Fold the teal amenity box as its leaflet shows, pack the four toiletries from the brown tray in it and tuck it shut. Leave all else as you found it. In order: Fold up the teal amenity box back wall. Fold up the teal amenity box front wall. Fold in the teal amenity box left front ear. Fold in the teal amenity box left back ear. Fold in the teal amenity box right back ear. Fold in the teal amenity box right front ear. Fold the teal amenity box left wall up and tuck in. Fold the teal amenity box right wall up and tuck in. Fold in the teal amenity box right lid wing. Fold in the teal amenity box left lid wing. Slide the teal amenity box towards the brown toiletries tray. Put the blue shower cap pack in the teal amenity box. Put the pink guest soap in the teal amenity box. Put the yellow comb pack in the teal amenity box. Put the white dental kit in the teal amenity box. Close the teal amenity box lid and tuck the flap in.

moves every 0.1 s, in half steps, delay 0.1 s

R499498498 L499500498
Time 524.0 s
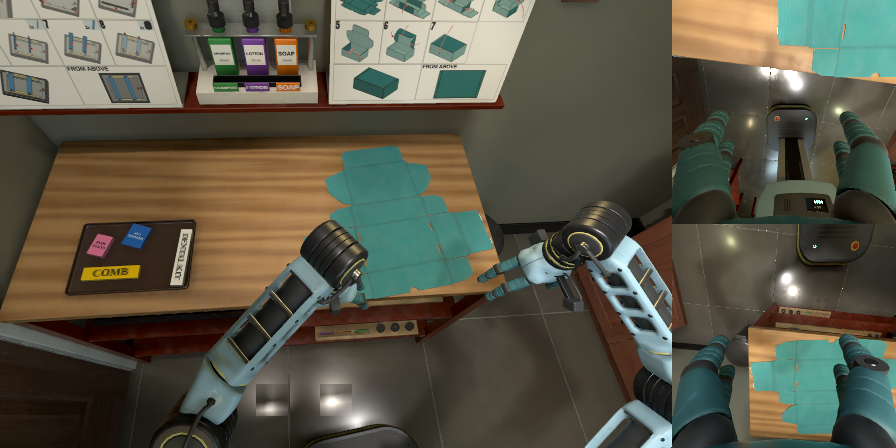C562 R599664312500600500402500481112t519434631i519566631m481566631r481434631e641644258 L505662300500600500598500519112t519566631i519434631m481434631r481566631e461642247

R499496498 L499496496
R497488497e499490502 L499488496e501490502
R497478497e499478502 L497478497e500480500
R497466497e498466501 L498466499e501468502
R499456498e498456501 L498456499e502458501
R499444498e497448503 L499444498e504450501
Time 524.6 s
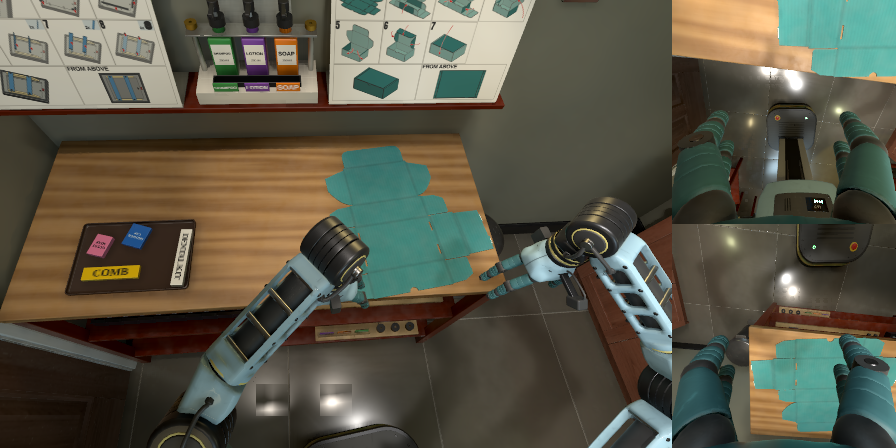C562 R599661312500600500402500481112t519434631i519566631m481566631r481434631e641641258 L505659300500600500598500519112t519566631i519434631m481434631r481566631e461639247

R499434498e495444503 L499436496e506444500
R499436496e495444503 L499436496e506444500
R497442497e496446501 L499444496e504446501
R497448497e498448501 L499448498e502450501
R498448499e498448501 L499450498e501450502
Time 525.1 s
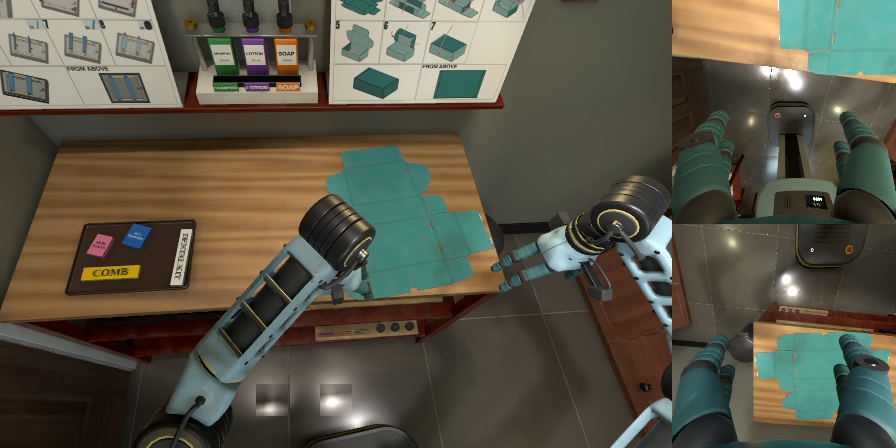C562 R599648312500600500402500481112t519434631i519566631m481566631r481434631e641629258 L505646300500600500598500519112t519566631i519434631m481434631r481566631e462626247

R499446498e499448502 L499448498e501448502
R499446498e499446502 L499446496e500448500
R499444496e498446501 L497446497e502448499
R499448496e498450501 L497448497e502450499
R499450496e499452502 L498452499e501454502
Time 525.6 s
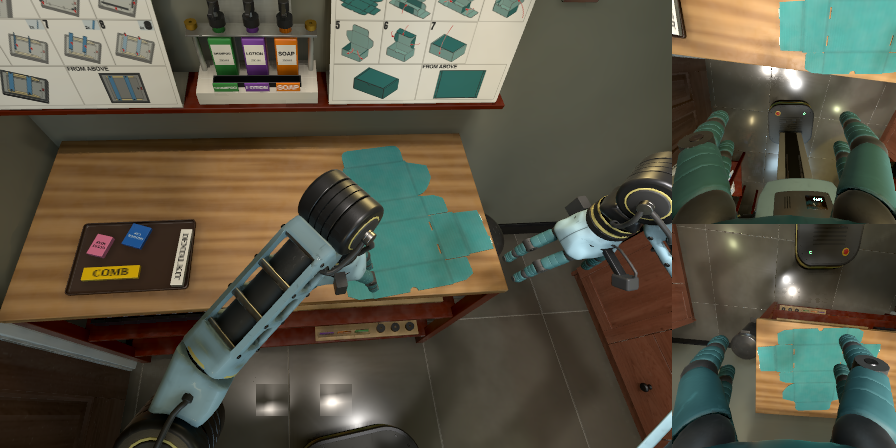C562 R600636312500600500402500481112t519434631i519566631m481566631r481434631e641617258 L505634300500600500598500519112t519566631i519434631m481434631r481566631e462615247

R498450499e499452502 L499450498e501452502
R498446499e497448503 L499446498e502448501
R497446497e496446501 L499446496e502448499
R499446496e498448501 L499448496e502450501
R499450496e499450502 L499452496e501452502
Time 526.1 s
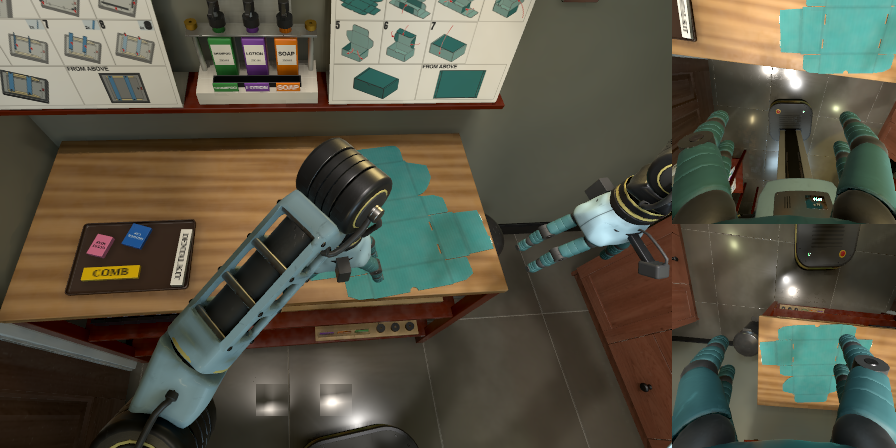C562 R599625312500600500402500481112t519434631i519566631m481566631r481434631e640605258 L505623300500600500598500519112t519566631i519434631m481434631r481566631e462603247

R499448498e499450502 L497448497e501450502
R499448498e499448502 L497448497e501450502
R497446497e499448502 L497446497e501448502
R497448497e499448502 L499450496e501450502
R497454497e501452502 L499456496e498452501
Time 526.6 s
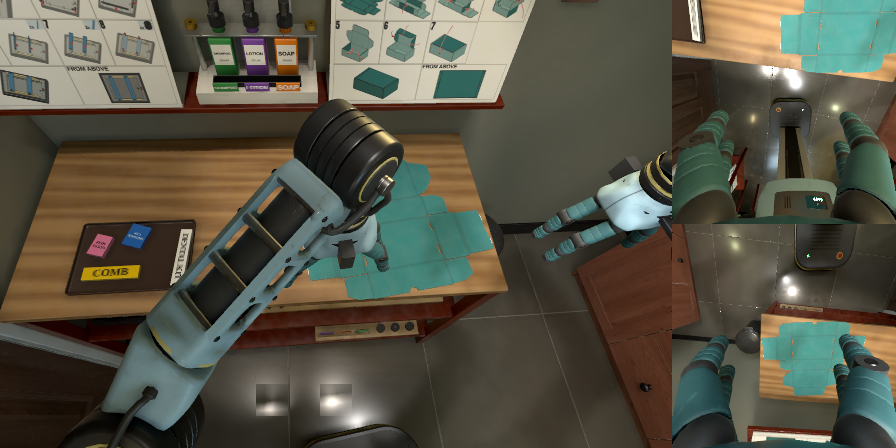C562 R599612312500600500402500481112t519434631i519566631m481566631r481434631e641592258 L505610300500600500598500519112t519566631i519434631m481434631r481566631e462589247

R499466496e502458501 L499466498e496460501
R499478496e502472501 L498478499e499476502
R499488498 L497488497e501488502
hold
hold
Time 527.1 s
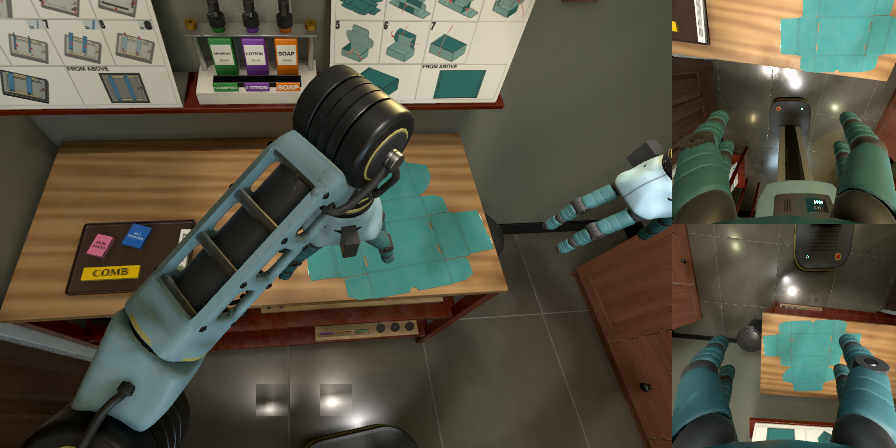C562 R600606312500600500402500481112t519434631i519566631m481566631r481434631e641586258 L505605300500600500598500519112t519566631i519434631m481434631r481566631e461584248

hold
hold
B504496497
B514487491
B525477483
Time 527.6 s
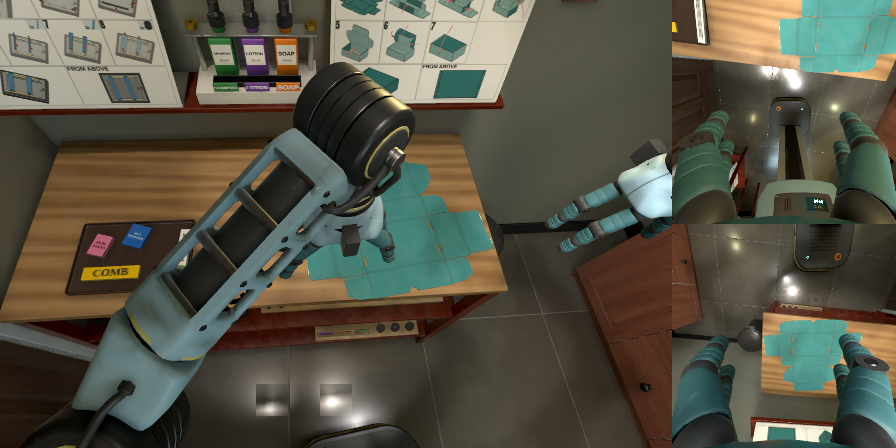C562 R601606312500600500402500482112t519434631i519566631m481566631r481434631e642586259 L506604300500600500598500518112t519566631i519434631m481434631r481566631e462584248

R509506510 B533469477
B538464474
B539463474
B534467477
B526475482
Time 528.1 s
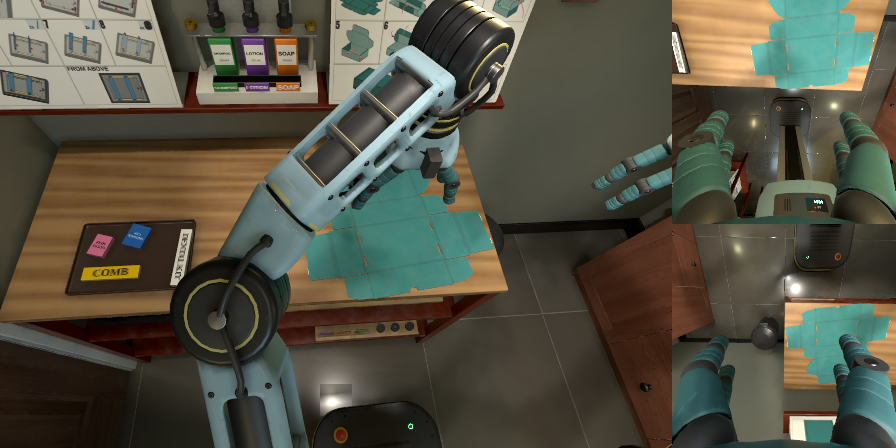C562 R627607331500600499400500490112t519434631i519566631m481566631r481434631e661586271 L532605327500600499600500510112t519566631i519434631m481434631r481566631e480584275

B515485489
hold
hold
hold
hold
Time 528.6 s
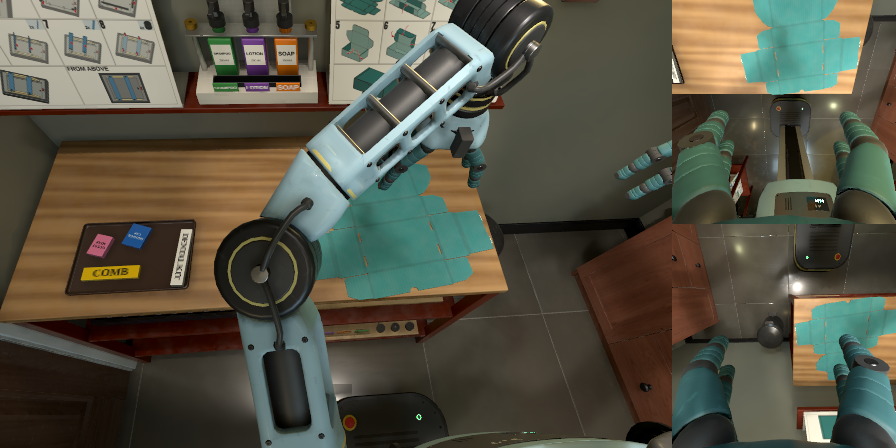C562 R634606332500600500400500493112t519434631i519566631m481566631r481434631e670586274 L539604332500600500600500507112t519566631i519434631m481434631r481566631e488584286

hold
hold
hold
hold
hold
